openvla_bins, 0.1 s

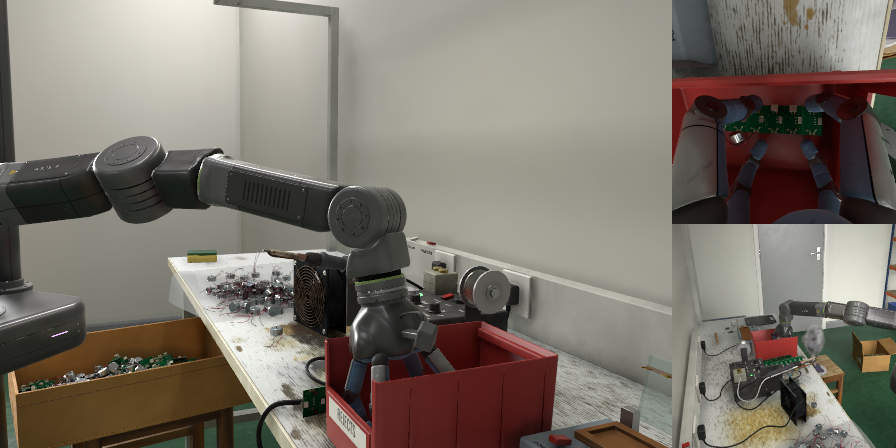R 83 237 663, 18 98 -6, -88 19 44, 73, tips 0 -44 146, 44 0 147, 0 44 147, -44 0 147. Camera 349, 1 -99 -12

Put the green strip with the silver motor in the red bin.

128 122 127 126 128 128 122 128 128 128 128 128 128 128 128 128 128 128 128
